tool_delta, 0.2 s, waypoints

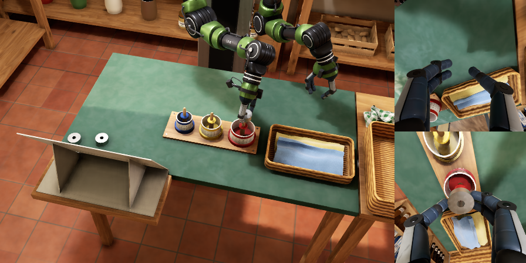R 187 1048 970, 0 100 0, 42 0 91, 39, tips 0 -29 145, 12 27 146, -12 28 146. L 477 1060 1097, 0 100 0, 73 0 -69, 31, tips 0 25 145, 12 -23 146, -12 -23 147. Base. Camera 1187, 1 76 65, 100 -1 0

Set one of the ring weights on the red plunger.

R501500501500500500485t500516496i500488497m500487497 L500500500500500500501t500500500i500500500m500500500 B500500500
